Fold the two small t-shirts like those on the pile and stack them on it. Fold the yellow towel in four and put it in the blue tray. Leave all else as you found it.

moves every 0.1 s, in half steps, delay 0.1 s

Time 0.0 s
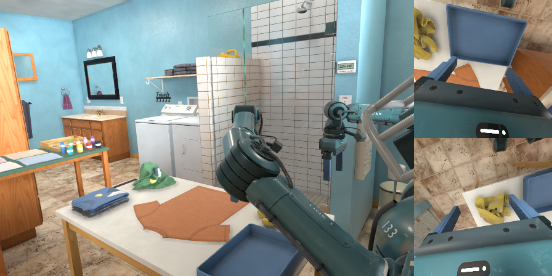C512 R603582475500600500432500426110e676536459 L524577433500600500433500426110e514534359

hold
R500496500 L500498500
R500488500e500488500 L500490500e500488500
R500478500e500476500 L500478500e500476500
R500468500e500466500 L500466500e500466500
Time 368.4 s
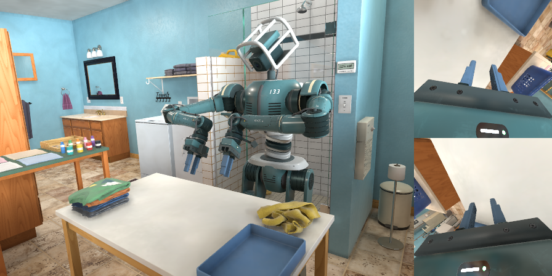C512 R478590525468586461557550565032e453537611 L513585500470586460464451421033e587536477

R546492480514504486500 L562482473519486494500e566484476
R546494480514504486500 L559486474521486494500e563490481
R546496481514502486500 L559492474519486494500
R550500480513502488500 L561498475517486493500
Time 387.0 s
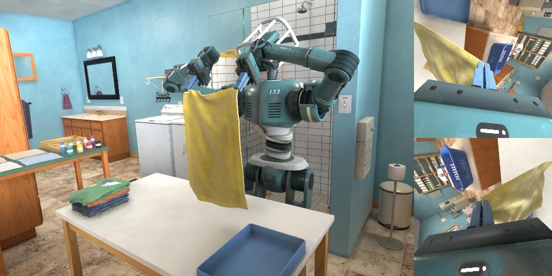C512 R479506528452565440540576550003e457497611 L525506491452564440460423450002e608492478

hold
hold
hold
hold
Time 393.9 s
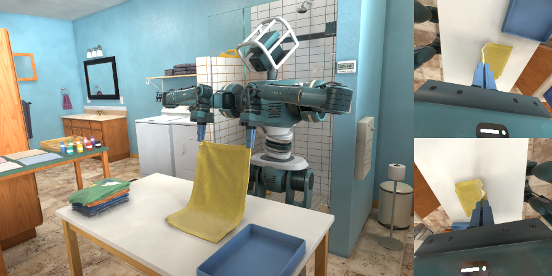C512 R490564552489598486562518577003e451519619 L539564513489598486438482424002e601517471

R527530535510500492500 L529532536512500491500
R526530533512500491500 L527530535512500491500
R524526527512500491500 L523524530512500491500
R520520522510500492500 L518520523510500492500
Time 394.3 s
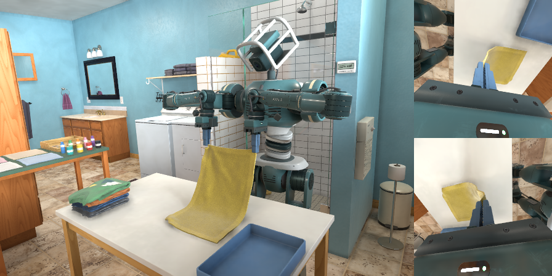C512 R496570560495600494562508578003e451521621 L545570521495600494438492422002e601521471

R510510513 L510512513507500495500
R504504505 L504504505
R500500500502500499500
R500500500
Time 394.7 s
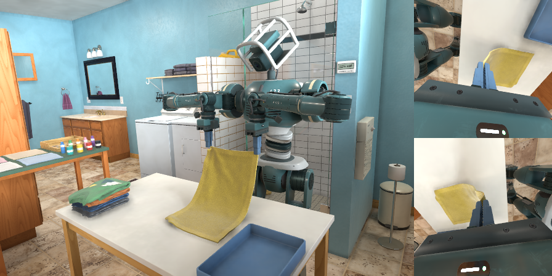C512 R498573562498600497563504578003e451523621 L547573523498600498437497422002e601524471

hold
hold
hold
hold
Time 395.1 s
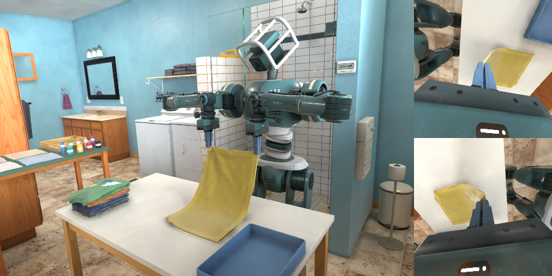C512 R498573562498600498563503578003e451523621 L547573523498600498437497422002e601524471

hold
hold
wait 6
R497512497e499500503 L499512496501500497500
R493524494501500497500e501502502 L495524493
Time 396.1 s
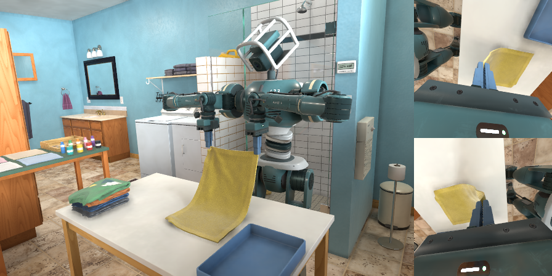C512 R498573562498600498563503578003e451523621 L547572523498600498437497422002e601524471

R492534490503500497500e499510498 L494534490503500497500
R491534488e498516494 L491536488
R492532490502500499500 L494534490504500499500
R493528492502500499500 L494526491
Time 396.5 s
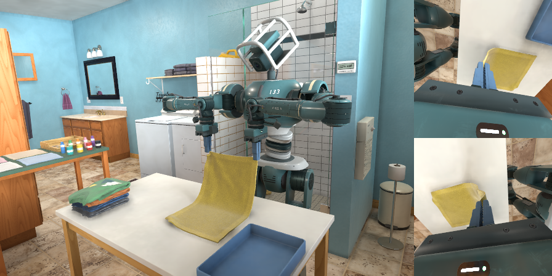C512 R497579560499600499563501578003e451525621 L546579521500600499437499422002e602527471

R496514495502500499500 L496514495
hold
hold
R500500500
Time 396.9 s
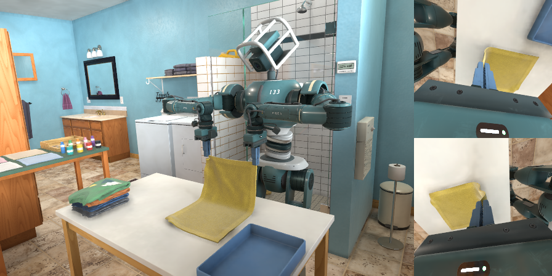C512 R496582559500600500563500578003e451526620 L545583520500600500437500422002e602530471

hold
hold
hold
B504500500
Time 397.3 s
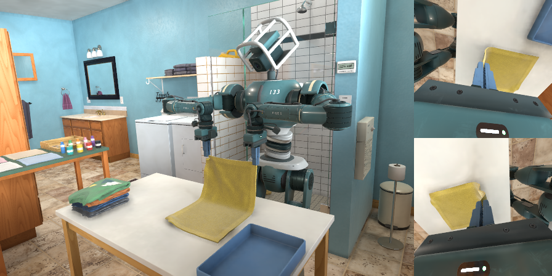C512 R496582559500600500563500578003e451526620 L545583520500600500437500422002e602530471

B516500500
B528500500
B533500500
R497502497 B526500500
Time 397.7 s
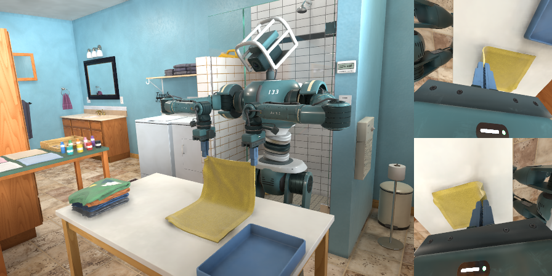C512 R493582555500600500563500578003e447526615 L541582516500600500437499422002e598530466

hold
hold
hold
hold
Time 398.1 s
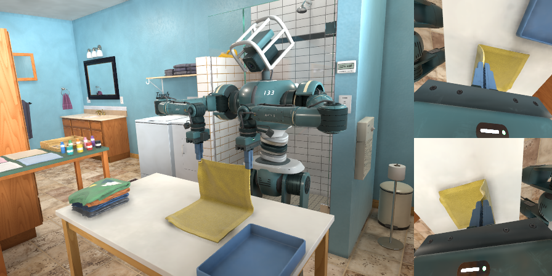C512 R488583549500600500563500578003e443527610 L537583510500600500437500422002e594530461

L499502496
hold
hold
hold
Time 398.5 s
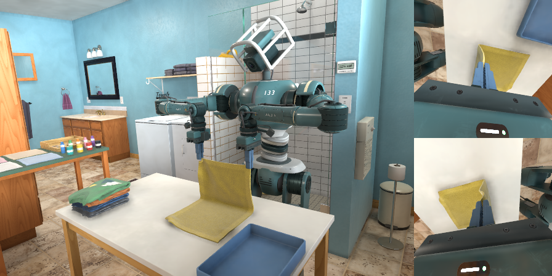C512 R488583550500600500563500578003e443527610 L537583510500600500437500422002e594530461

hold
hold
hold
R491502488502500499500 L491502488502500499500
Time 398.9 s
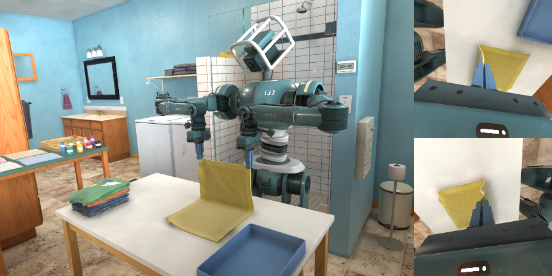C512 R488583550500600500563500578003e443526610 L537583510500600500437500422002e594530461

R480504478505500496500 L482504477505500496500
R475506469505500496500 L476506467507500495500
R471508466505500496500 L473508465505500496500
R471508464505500496500 L472510464503500497500
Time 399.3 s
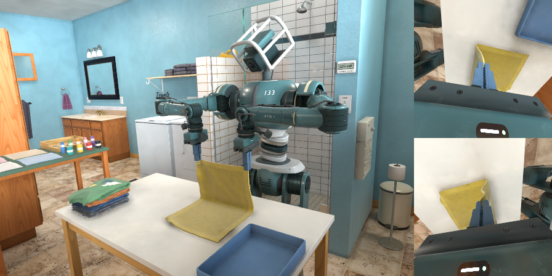C512 R485583546502600503563497578003e443527608 L534583506502600503437504422002e595530461

R470510463505500496500 L472510464505500496500
R470512463503500497500 L472512462505500496500
R471516464503500497500 L472516462503500497500
R471520464 L472520464503500497500
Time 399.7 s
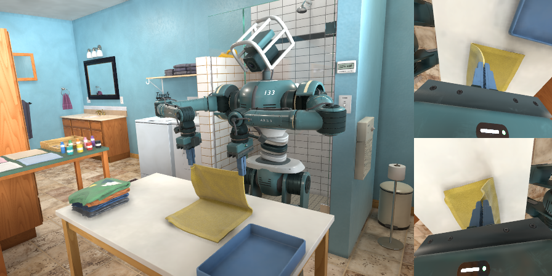C512 R478586538505600506562492578003e444528602 L528586498505600507437508422002e593532462

R468524463504500499500 L470524463
R468526463504500499500 L470528463503500497500
R471530464503500497500 L472530462503500497500
R471532464503500497500e506508472 L472530464503500497500
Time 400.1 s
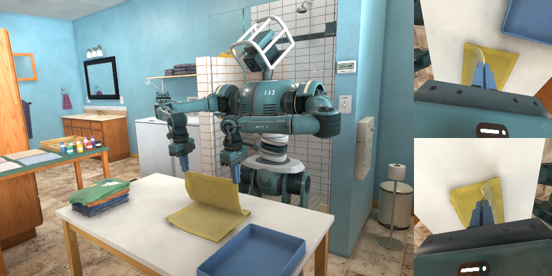C512 R472590530507599509562489578003e445531596 L521591490507599509438511423002e589534463

R471532466504500499500 L474530463
R473532465 L475534465502500499500
R474534467 L476536467e480506508
R473538470 L475538469e476506510
